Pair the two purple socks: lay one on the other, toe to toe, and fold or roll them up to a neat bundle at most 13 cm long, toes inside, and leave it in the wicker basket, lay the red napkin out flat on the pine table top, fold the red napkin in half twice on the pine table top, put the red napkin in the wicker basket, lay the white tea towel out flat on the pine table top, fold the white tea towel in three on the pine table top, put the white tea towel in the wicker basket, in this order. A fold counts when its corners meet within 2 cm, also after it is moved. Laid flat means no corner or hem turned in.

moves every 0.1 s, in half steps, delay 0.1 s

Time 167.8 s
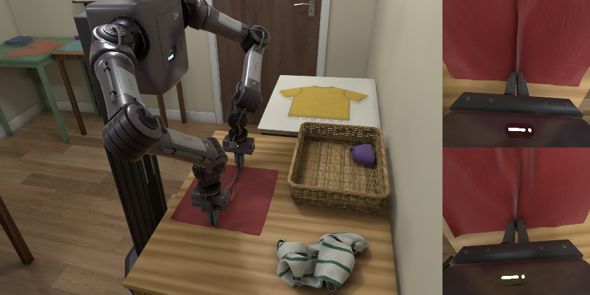C533 R481704457501600500595499468005e450587406 L505704528500600500405500532003e527602592

hold
hold
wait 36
R500484500 L502484502
R502460500 L506458501
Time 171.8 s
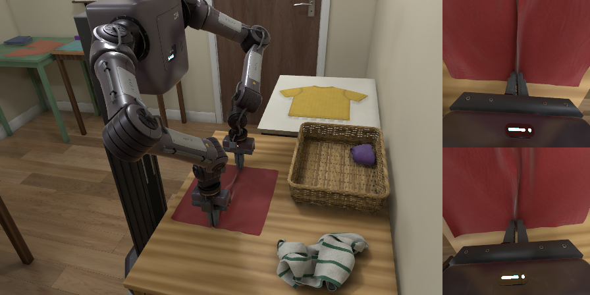C533 R481704457500600500595500468004e450587406 L505704529500600500405500532002e527602592

R508436499500502500495 L510436499e516468502
R510426501502502500500 L512426501e519462504
R519424504504502498500 L523424504498502500500e516458516
R527426511506502497500 L535426508494504503500
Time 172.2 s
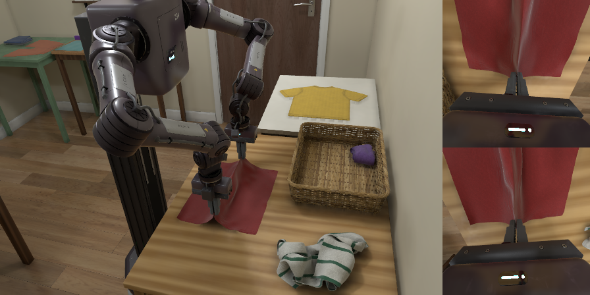C533 R483690457501600501594500467003e447582404 L508690528500600499405500533002e530596594

R536428516508504497500e508470499 L550428513492506505500
R541428522508508497500e512470497 L558430514490506505500
R543430524510508497500e512476501 L560432516488506503500
R545434521510506497500e512480501 L560434516490508503500
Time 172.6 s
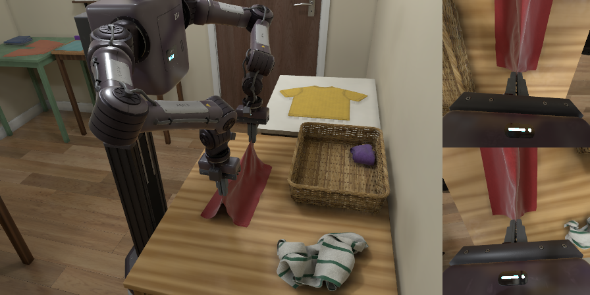C533 R492674460504600507593499463002e447575403 L520674530497600493407500537002e531586604

R545446521508506497500e523486506 L564446513492508503500
R547462521506508497500e533492511 L568462513494508503500
R553478523504510498500e544492513 L572478512496508502500
R555490522502510500500e552496519 L574490512498508500500
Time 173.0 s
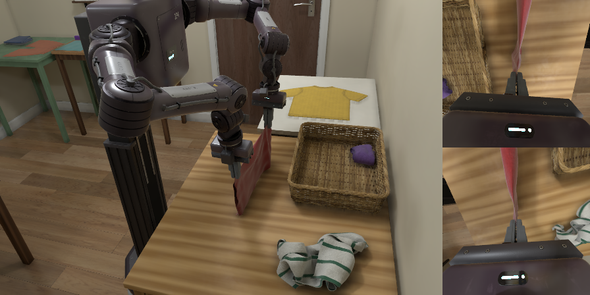C533 R502663465506599512591500458002e451572403 L534663533494599488409500542002e530578612

R551496523500508500500e550504521 L572496512500508498500
R543498522500508500500 L564498511500508498500
R524506520500506498500 L539506512500506500500
R506514517500504498500 L515514512500504498500
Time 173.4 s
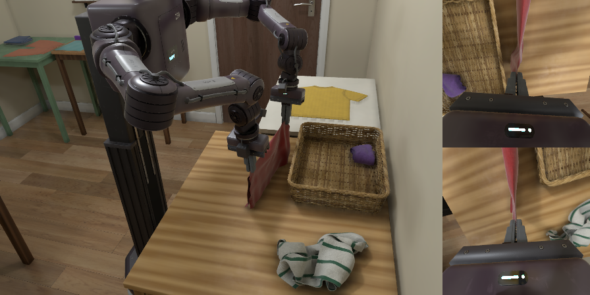C533 R513663469507599512588500452002e461572408 L550663536493599487412500548002e531576612

R488518515500502498500 L491518513
R473522515498502496500 L473522515500502496500
R466522518497500494500 L466522518497500494500
R464520520497500494500 L464520520495500494500
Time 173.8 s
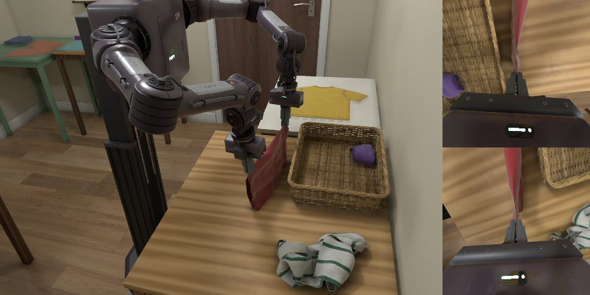C533 R510667473509599511587498451002e463574409 L548667539495599487413502549002e529577614

R462522520495500492500 L460522522495500492500
R460526522495500490500 L458528523495500490500
R458534523495500488500 L458534523493500489500
R456542523492500485500e503528510 L456540525493500487500
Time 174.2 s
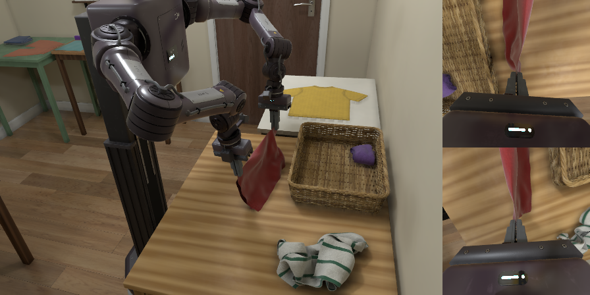C533 R502673478515599508587491451002e462578409 L539673544501599483413509549002e524580622

R454548525490500483500e507534513 L454548525490500483500
R455554527490500481500e506544515 L454554525488500481500
R456556525490500479500e502548518 L456556523488500479500
R456552525490500479500e506542519 L456554523488500479500
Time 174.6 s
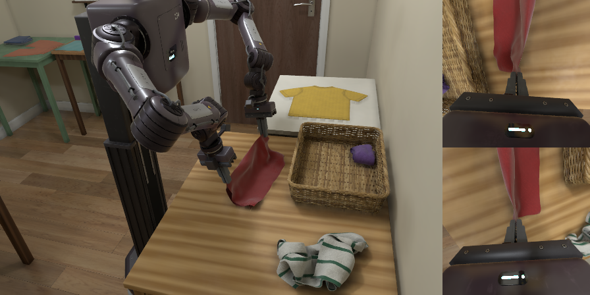C533 R492684483528596501585476452002e463586411 L530684549514596476415524547002e515583632

R458548523490500481500e519532526 L458548523490500481500
R460546520490500483500e542522538 L460544522490500483500
R464540518492500485500 L464540520490500485500
R466534518495500487500 L468536518493500487500
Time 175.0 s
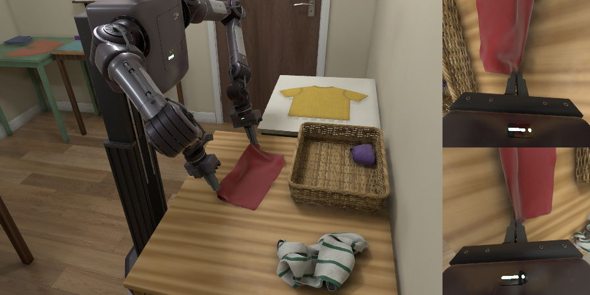C533 R483695488541591493580461455002e468594418 L520695554526591469419538545002e507586639

R471528515495500488500 L471530515495500488500
R475524513495500490500 L475522513495500488500
R481516508e518518536 L483514508495500492500
R488510503498500496500e515510525 L488508503498500496500
